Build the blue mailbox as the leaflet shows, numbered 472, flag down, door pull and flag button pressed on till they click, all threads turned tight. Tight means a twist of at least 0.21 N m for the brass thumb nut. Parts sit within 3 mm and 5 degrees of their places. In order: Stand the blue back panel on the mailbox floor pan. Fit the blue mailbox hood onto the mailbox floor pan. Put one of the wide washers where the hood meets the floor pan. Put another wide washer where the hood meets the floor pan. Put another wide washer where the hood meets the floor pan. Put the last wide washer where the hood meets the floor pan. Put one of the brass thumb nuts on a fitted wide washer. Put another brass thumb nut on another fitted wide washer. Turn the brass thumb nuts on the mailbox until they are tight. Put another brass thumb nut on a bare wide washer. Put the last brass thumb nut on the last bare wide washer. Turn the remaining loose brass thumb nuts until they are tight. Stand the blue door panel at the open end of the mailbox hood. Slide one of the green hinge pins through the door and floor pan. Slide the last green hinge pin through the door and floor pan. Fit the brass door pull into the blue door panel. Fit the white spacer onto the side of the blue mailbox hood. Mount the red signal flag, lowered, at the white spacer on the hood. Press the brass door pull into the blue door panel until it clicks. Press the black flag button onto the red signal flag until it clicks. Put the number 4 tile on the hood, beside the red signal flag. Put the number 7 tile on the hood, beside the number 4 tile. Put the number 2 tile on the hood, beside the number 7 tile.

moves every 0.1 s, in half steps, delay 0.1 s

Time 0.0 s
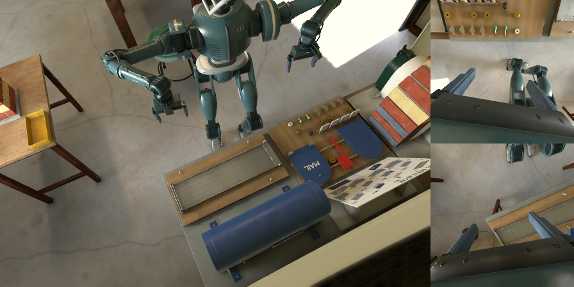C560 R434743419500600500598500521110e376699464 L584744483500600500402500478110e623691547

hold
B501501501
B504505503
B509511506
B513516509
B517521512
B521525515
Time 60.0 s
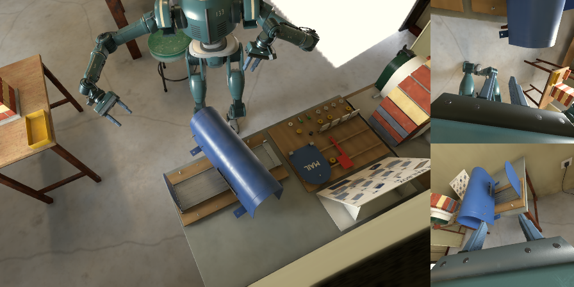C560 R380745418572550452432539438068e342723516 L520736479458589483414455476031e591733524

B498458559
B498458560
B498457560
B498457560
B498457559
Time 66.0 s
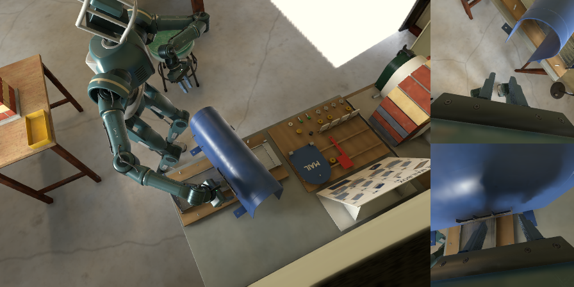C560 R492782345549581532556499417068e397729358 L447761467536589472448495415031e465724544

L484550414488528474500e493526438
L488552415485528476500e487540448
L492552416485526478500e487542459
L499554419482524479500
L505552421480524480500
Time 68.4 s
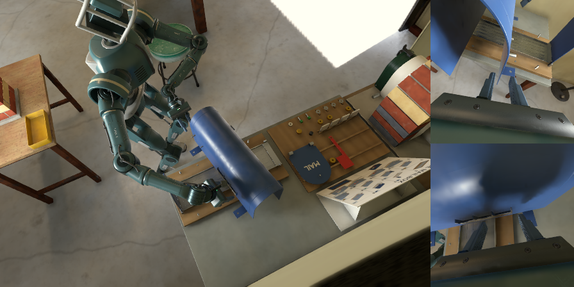C560 R492782346550581533555499417068e397729359 L449787430545562436418502443031e460740529

R517526511 L521528471e492510482
R514524509 L519530471e490510480
R514522509 L519528471
R510518508 L515522476
R507514505 L512516483
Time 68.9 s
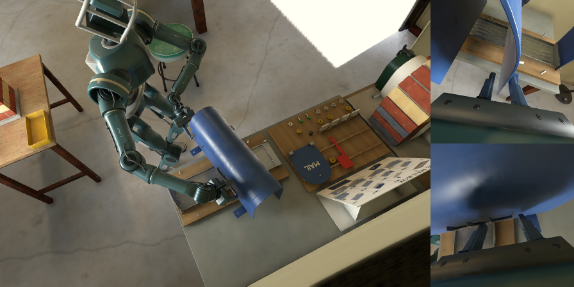C560 R497789348549581532556499417068e403732362 L455795422545562436418502443031e458743524

L505508491
hold
L500500500
R500500500500500500472 L500500500500500500470
hold
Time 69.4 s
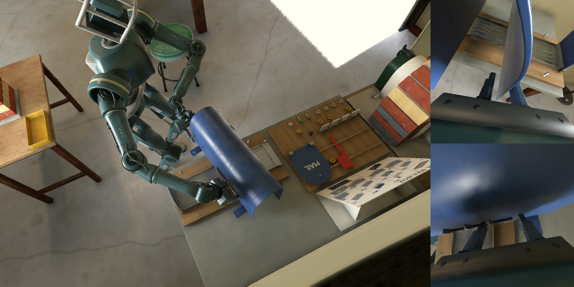C560 R497790349549581532556499417067e403733362 L456796420545562436418502443031e457743523

hold
hold
hold
hold
hold
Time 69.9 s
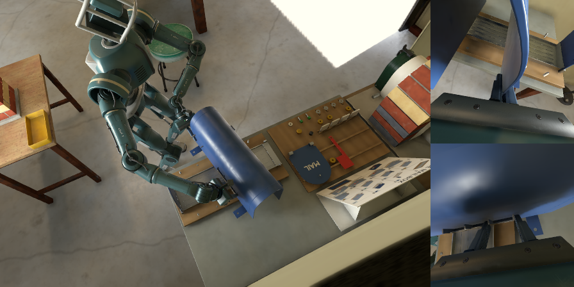C560 R497790349549581532555499417053e403733362 L456796420546562436418502443003e457743523

hold
R500496500 L500496500501500498500
R500490500 L500490500501500496500
R500472500 L500474500
R500454500 L500456500502500494500
R501446503 L499450502e510468491
R499450504501498496500 L497454503503498492500
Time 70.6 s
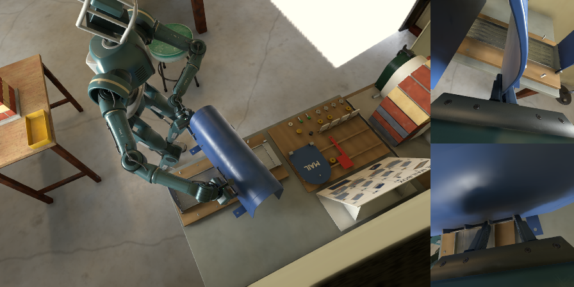C560 R497785349548582532556499417053e402730361 L456791420545562436418501443003e459739523

R499468502 L497472501
R500482500
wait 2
L499496502
hold
R499494502
R499492502 L499496502
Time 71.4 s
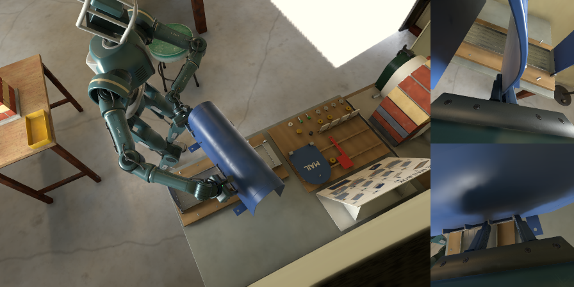C560 R497780349548581532556499417053e402729360 L456786420546562437418502442003e459738522

hold
L499496502
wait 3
B501502498
B503505495
B504508493
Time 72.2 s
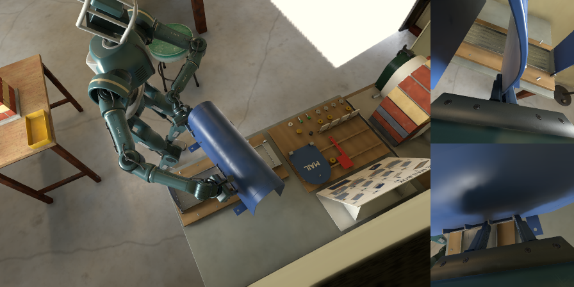C560 R497780349548581532556499417053e402729360 L455786420546562437418502442003e459738522

B506510491
B507512488
B508514486
B510517484
B511519482
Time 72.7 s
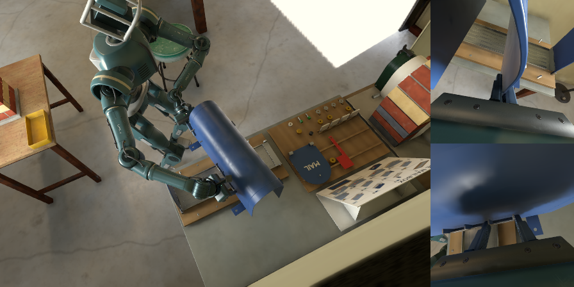C560 R496780349550581530553499415053e401729364 L457786422544562435416502446003e465738524

B513521479
B514523477
B515525475
B516527474
B517529472
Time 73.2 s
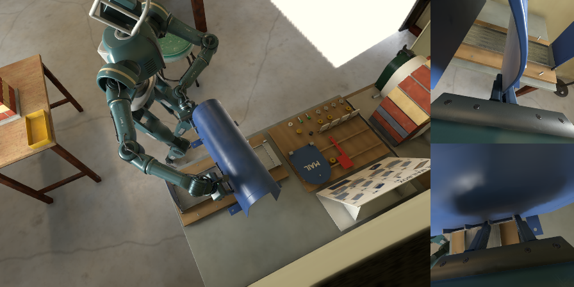C560 R493780350552581526546499411053e400729372 L460786425539562432412502452003e476738526

B518531470
B519532469
B520533468
B521535466
B522536465
